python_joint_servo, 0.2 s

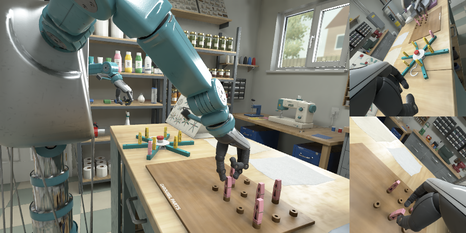R joints 54 102 -90 104 57 -21 45, 328 -567 79, -4 1 -100, 97 -25 -4, 13, tips 15 27 124, 15 66 125, 7 43 74. L joints 52 60 -61 126 71 -59 0, 377 164 153, 0 0 -100, -50 87 0, 6, tips 17 -31 107, 18 -62 108, 6 -44 74. Torso joints 431. Base. Camera -95 -855 316, 62 76 -19, 78 -62 5
right.servo_j([0.936, 1.773, -1.562, 1.823, 0.991, -0.360, 0.777])
right.gripper.move(0.013)
right.move_thumb(0.015, 0.027, 0.124)
right.move_index(0.015, 0.066, 0.125)
right.move_middle(0.007, 0.043, 0.074)
left.servo_j([0.913, 1.049, -1.057, 2.207, 1.233, -1.027, 0.006])
left.gripper.move(0.006)
left.move_thumb(0.017, -0.031, 0.107)
left.move_index(0.018, -0.062, 0.108)
left.move_middle(0.006, -0.044, 0.074)
torso.move(0.431)
base.move(0.000, 0.000, 0.000)

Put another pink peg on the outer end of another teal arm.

right.servo_j([0.938, 1.759, -1.584, 1.813, 0.945, -0.347, 0.820])
right.gripper.move(0.012)
right.move_middle(0.006, 0.043, 0.073)
left.servo_j([0.912, 1.050, -1.057, 2.208, 1.233, -1.026, 0.006])
left.gripper.move(0.007)
